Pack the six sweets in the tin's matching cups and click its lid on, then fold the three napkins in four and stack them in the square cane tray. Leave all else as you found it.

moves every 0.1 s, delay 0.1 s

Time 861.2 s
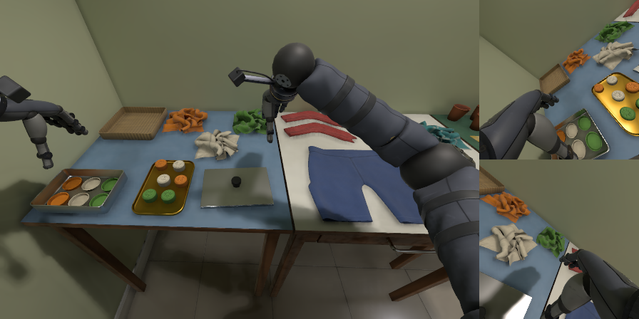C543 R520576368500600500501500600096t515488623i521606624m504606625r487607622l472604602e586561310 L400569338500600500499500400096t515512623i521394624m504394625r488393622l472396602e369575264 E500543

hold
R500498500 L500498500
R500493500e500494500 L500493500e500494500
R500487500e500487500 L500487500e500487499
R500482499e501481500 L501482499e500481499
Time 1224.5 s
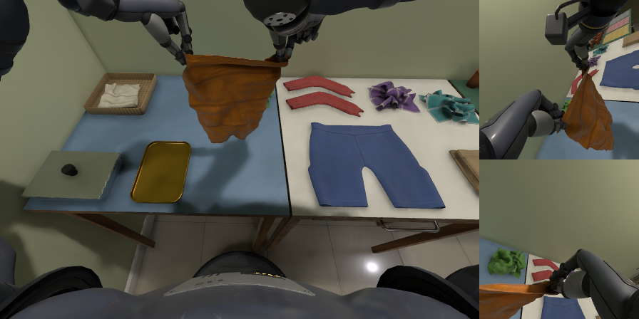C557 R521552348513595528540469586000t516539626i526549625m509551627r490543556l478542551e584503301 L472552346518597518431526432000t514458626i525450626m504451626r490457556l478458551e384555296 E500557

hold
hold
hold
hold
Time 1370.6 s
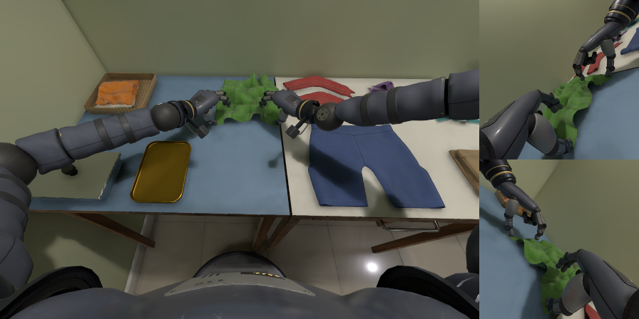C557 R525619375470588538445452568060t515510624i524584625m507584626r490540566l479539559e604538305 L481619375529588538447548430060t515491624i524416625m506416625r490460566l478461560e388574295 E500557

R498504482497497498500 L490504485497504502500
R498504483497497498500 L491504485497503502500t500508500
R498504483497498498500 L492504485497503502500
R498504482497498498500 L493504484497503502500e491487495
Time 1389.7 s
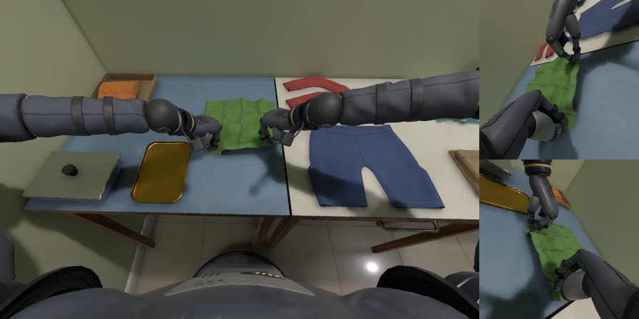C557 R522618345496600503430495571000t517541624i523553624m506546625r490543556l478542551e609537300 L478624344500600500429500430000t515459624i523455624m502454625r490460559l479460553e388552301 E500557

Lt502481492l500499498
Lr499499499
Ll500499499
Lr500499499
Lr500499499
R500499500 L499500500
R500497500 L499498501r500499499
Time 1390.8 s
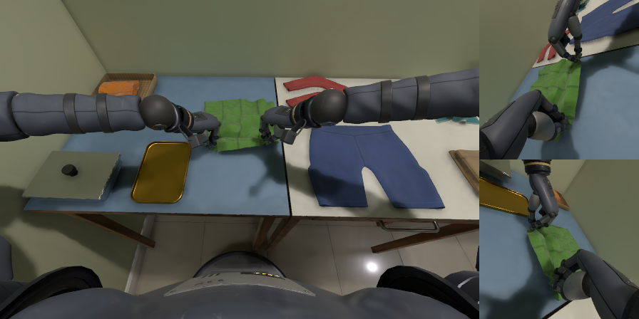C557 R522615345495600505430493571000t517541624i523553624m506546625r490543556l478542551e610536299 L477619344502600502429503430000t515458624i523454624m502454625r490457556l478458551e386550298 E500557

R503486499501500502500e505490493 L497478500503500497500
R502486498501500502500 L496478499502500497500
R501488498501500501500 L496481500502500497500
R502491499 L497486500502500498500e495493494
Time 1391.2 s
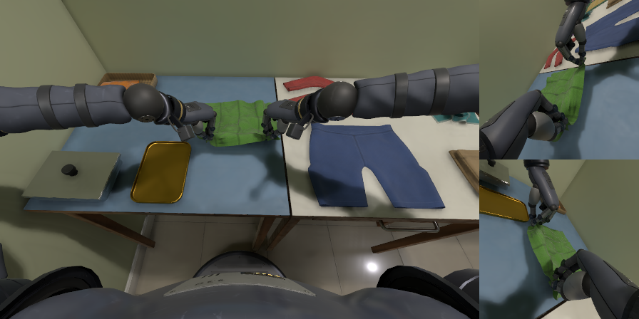C557 R523608344493600507430491571000t517541624i523553624m506546625r490543556l478542551e612532296 L476609344507600506429509430000t515458624i523454624m502454625r490457556l478458551e382547295 E500557

R501495500501500500500 L499492500e497495497
Le500498500
hold
hold
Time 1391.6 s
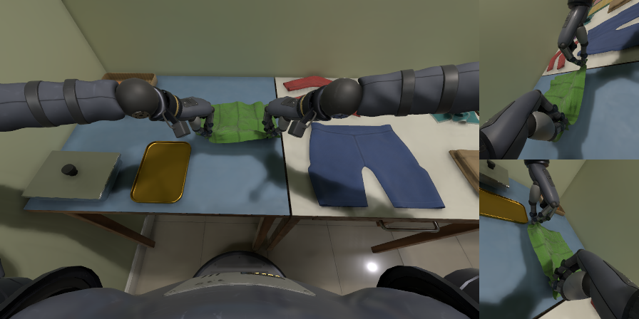C557 R523607344493599507430490571000t517541624i523553624m506546625r490543556l478542551e613532295 L475607344507599507429510430000t515458624i523454624m502453625r490457556l478458551e382546294 E500557

hold
hold
R501493499500500501500 L499493499501500499500
R501485497501500502500 L499485497
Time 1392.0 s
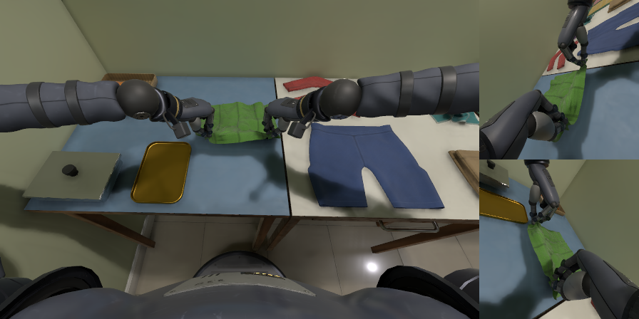C557 R523607344492599507430490571000t517541624i523553624m506546625r490543556l478542551e613531295 L475607344508599507429511430000t515458624i523454624m502453625r490457556l478458551e381545293 E500557

R501477495502500502500 L499478495502500498500
R501473495503500502500 L500472495503500497500
R500470495503500502500 L500469495503500497500
R501470495502500503500e506486486 L499470495502500498500e495487491
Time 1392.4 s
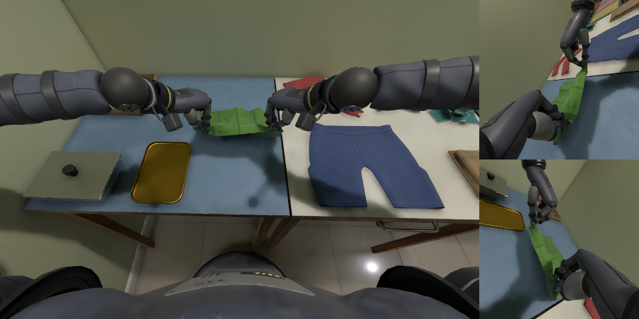C557 R523595343489599511431484570000t517541624i523553624m506546625r490543556l478542551e616528290 L475595343512599511430516431000t515458624i523454624m502453625r490457556l478458551e378542290 E500557

R501470494502500503500 L499470495502500498500e495486491
R501469494502500502500 L500470495502500498500
R500469494502500502500 L500469494502500498500
R500470494502499502500 L500470494502500498500
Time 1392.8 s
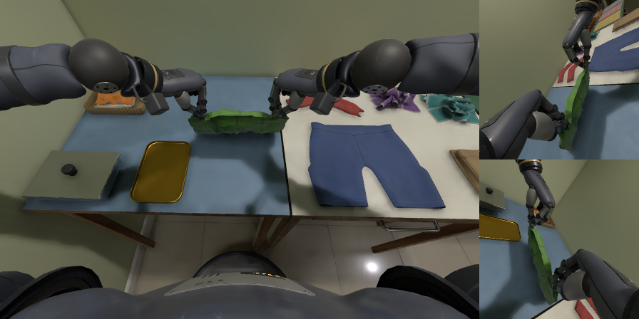C557 R523580340485598515431479570000t517541624i523553624m506546625r490543556l478542551e619521284 L475581340515598514430521431000t515458624i523454624m502453625r490457556l478458551e376536286 E500557

R501470495 L499471495
R500470494501500501500 L499471494501500499500
R500472494e502490490 L500472494501500499500
R500474495501500501500e502490490 L500473495501500499500
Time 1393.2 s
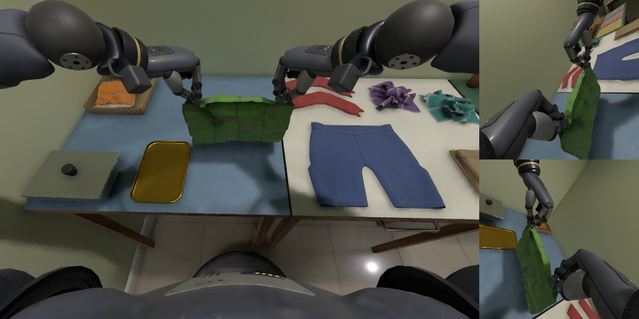C557 R523567337484597516431477569000t517541624i523553624m506546625r490543556l478542551e620518279 L475568338517597516431523432000t515458624i523454624m502453625r490457556l478458551e375532284 E500557

R501477496501500501500e502493492 L499477496501500499500
R501481496501500501500e502495493 L500480496
R500485497 L500485497500500499500
R500488498 L500488498
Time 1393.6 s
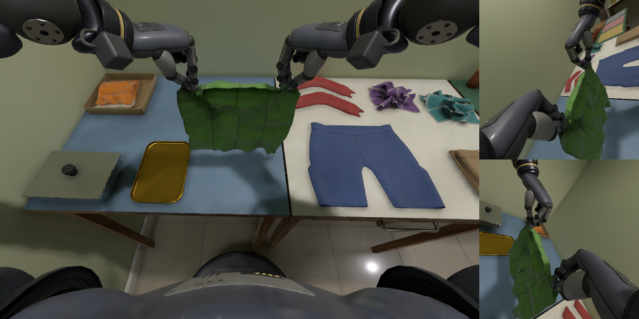C557 R524559336482597518432475569000t517541624i523553624m506546625r490543556l478542551e621515275 L475559336518597517431525432000t515458624i523454624m502453625r490457556l478458551e375529282 E500557

R500491499 L499491499
R500493499501500501500 L499494499501500500500
R500496499 L500496499
R500499500500500500500
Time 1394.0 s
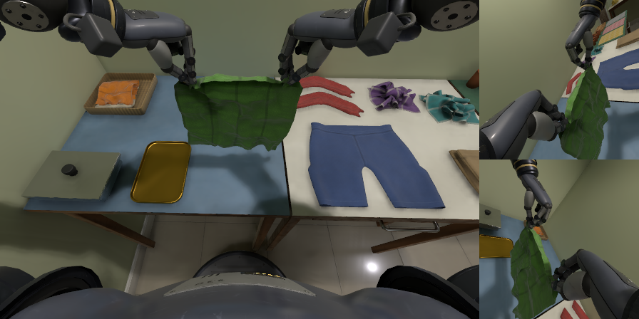C557 R524556335482597519432474569000t517541624i523553624m506546625r490543556l478542551e622515274 L475556336518597518431526432000t515458624i523454624m502453625r490457556l478458551e375528281 E500557

R500500500 L500500500
hold
hold
hold
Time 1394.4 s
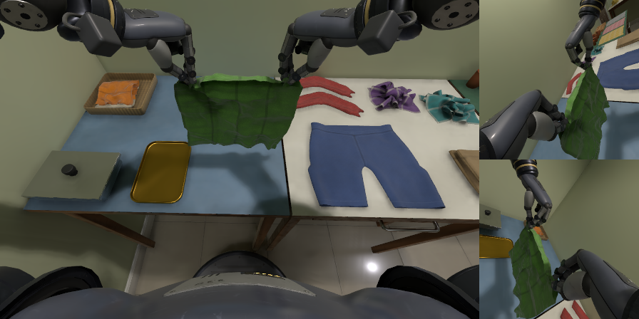C557 R524556335482597518432474569000t517541624i523553624m506546625r490543556l478542551e621515275 L475556336518597518431526432000t515458624i523454624m502453625r490457556l478458551e375528281 E500557

hold
hold
hold
hold
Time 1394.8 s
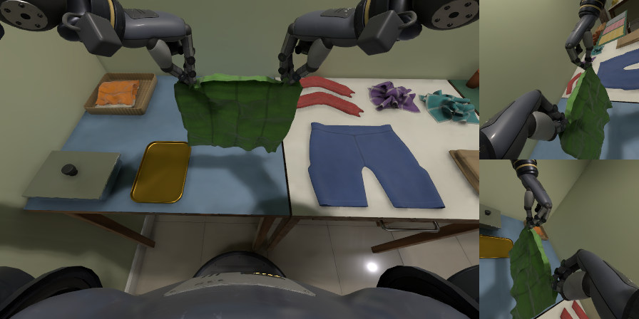C557 R524556335482597518432474569000t517541624i523553624m506546625r490543556l478542551e621515275 L475556336518597518431526432000t515458624i523454624m502453625r490457556l478458551e375528281 E500557

hold
hold
hold
hold
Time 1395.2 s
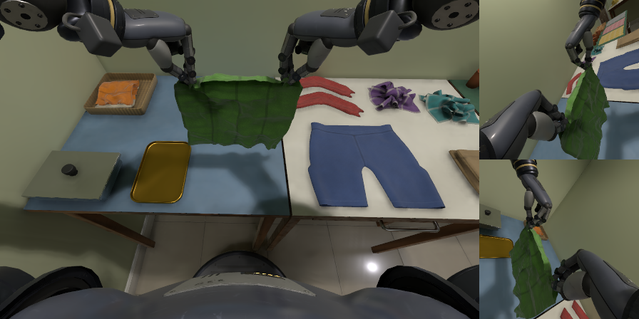C557 R524556335482597518432474569000t517541624i523553624m506546625r490543556l478542551e621515275 L475556336518597518431526432000t515458624i523454624m502453625r490457556l478458551e375528281 E500557

hold
hold
hold
hold
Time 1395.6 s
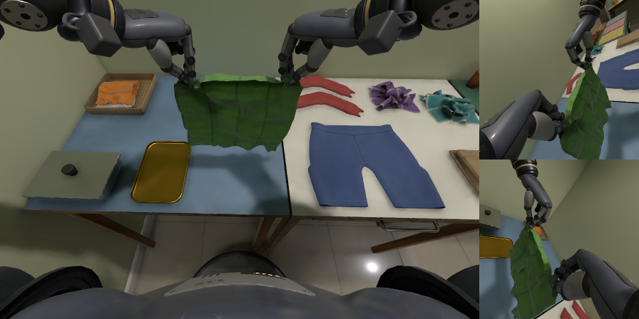C557 R524556335482597518432474569000t517541624i523553624m506546625r490543556l478542551e621515275 L475556336518597518431526432000t515458624i523454624m502453625r490457556l478458551e375528281 E500557

hold
hold
hold
hold
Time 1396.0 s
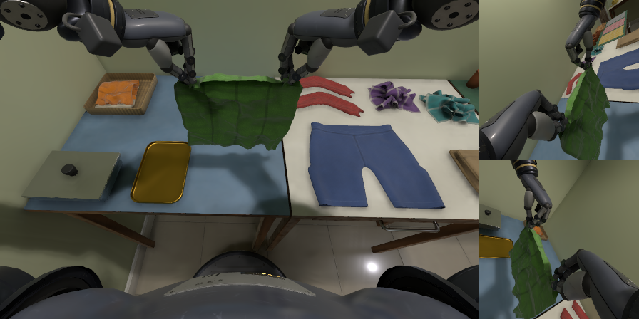C557 R524556335482597518432474569000t517541624i523553624m506546625r490543556l478542551e621515275 L475556336518597518431526432000t515458624i523454624m502453625r490457556l478458551e375528281 E500557

hold
R501503499 L501503499
R503506498 L502507499
R506512496 L504513497e501500501
R508518496 L506518496
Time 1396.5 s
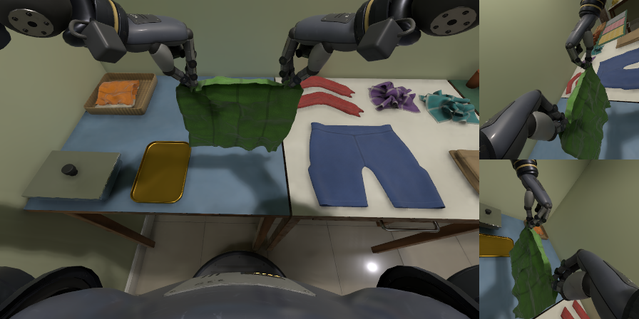C557 R525559334482597518432474569000t517541624i523553624m506546625r490543556l478542551e623517274 L476559335518597518431526432000t515458624i523454624m502453625r490457556l478458551e375529282 E500557

R507521503 L507523498
R505523512 L506527502
R502522519 L504525510
R500520523e493502513 L501523518
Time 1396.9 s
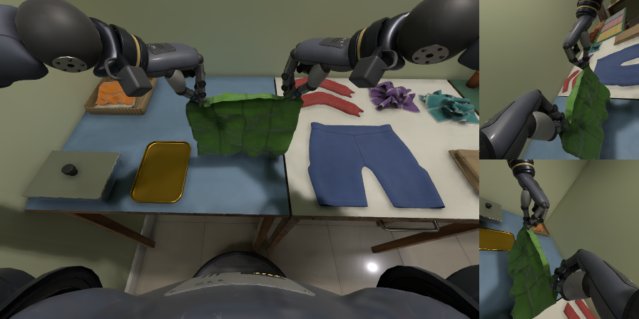C557 R527568339482597518432474569000t517541624i523553624m506546625r490543556l478542551e623521276 L478570336518597518431526432000t515458624i523454624m502453625r490457556l478458551e376532285 E500557

R500519523 L500521521
R500519522 L500519521
R500519522 L500518522
R500519523 L500519522e506505509
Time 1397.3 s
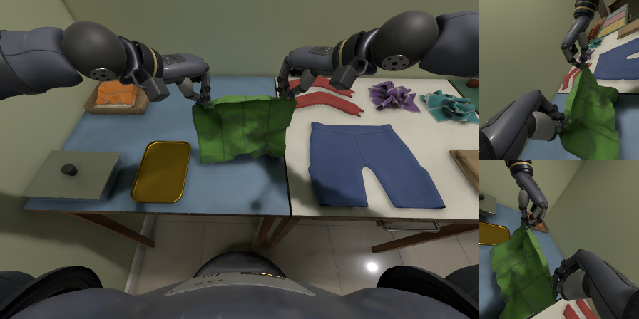C557 R527577349482597518432475569000t517541624i523553624m506546625r490543556l478542551e620522283 L478579346518597518431526432000t515458624i523454624m502453625r490457556l478458551e379536289 E500557

R500519523 L500519522
R500519522 L500519522
R501519522 L500519521
R501519522e490505514 L500519521
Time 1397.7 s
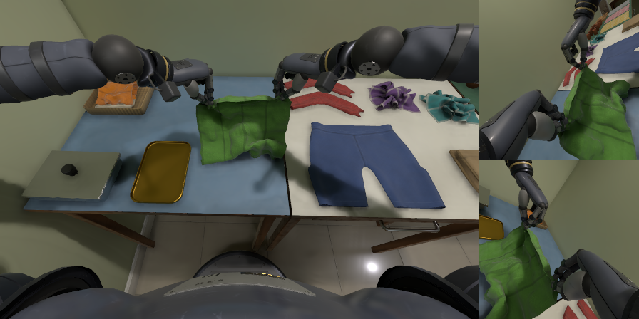C557 R527586359482597518432475569000t517541624i523553624m506546625r490543556l478542551e616526289 L479587356518597518431526432000t515458624i523454624m502453625r490457556l478458551e382539294 E500557

R500519522e489504514 L500519522
R500519523 L500519522
R500519523 L500518522
R500518523 L500518523
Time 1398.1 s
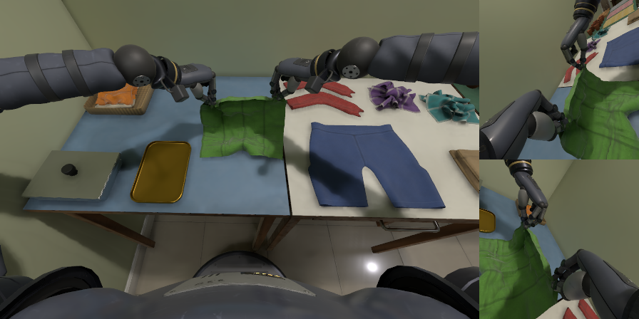C557 R527595369482597518432475569000t517541624i523553624m506546625r490543556l478542551e611529296 L479596366518597518431526432000t515458624i523454624m502453625r490457556l478458551e386543298 E500557

R501517524 L500518523
R501517524e494508507 L500516523e512504511
R500517524e489517513 L500516523
R500517523e490521512 L500515523
